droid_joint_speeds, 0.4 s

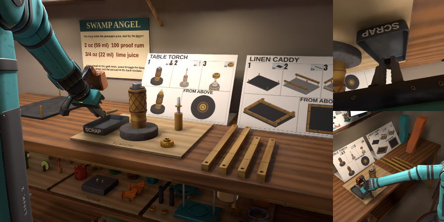R joints -18 1 114 -39 35 59, 752 134 79, 64 -18 -74, 26 97 0, 11. Camera -226 -294 364, 95 18 -26, 18 -98 -2

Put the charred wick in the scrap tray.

[0.00, 0.03, 0.06, -0.08, -0.09, 0.10, 1.00]
